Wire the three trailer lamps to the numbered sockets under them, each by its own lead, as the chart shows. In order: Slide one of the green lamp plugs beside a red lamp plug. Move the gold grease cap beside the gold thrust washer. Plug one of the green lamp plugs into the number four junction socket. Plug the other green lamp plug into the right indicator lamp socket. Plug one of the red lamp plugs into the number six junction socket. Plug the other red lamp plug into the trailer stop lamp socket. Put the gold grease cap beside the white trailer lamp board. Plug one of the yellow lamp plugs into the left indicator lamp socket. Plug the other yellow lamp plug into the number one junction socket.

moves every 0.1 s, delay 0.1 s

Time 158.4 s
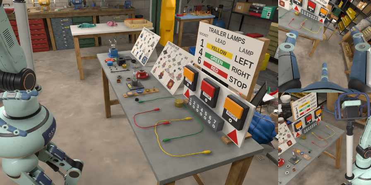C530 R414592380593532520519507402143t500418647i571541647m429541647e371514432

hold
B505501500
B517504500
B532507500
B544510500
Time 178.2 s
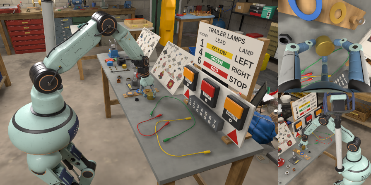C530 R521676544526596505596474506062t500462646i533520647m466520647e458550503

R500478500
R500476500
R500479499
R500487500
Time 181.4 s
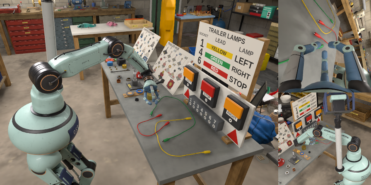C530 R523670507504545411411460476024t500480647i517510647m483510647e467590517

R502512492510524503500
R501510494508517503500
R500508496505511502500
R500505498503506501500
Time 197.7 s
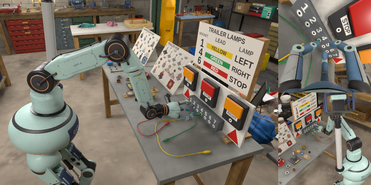C530 R572662477592521532538451422031t500477647i520512646m480512647e479567459

R486498492493505513500
R479498485490507519500
R474499479488509524500
R472499474487510528500
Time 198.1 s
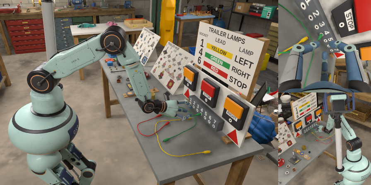C530 R565662471588543521543451424031t500477647i520512646m480512647e471552460

R472500473489510529500
R473502472492509529500
R475503473494508528500
R479504475496506526500
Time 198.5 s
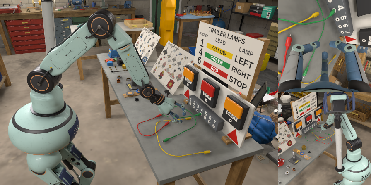C530 R552663459564577501551459425031t500477647i520512646m480512647e462541460

R482505477497506524500
R483507475499506525500
R483510474500507527500
R486514478503507525500
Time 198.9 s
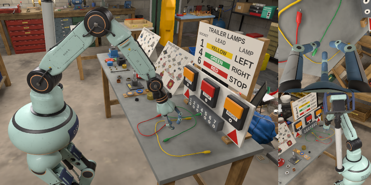C530 R543666448532595494557476421031t500477647i520512646m480512647e464543456

R490516483505506522500
R494515490505504516500
R497512495504502511500
R499507498
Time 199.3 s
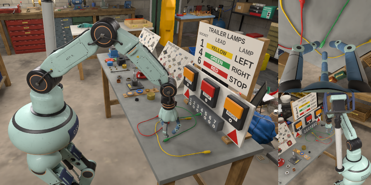C530 R538673442503600499554498416031t500477647i520512646m480512647e471553452

R500503499500501502500
R500500500
hold
hold
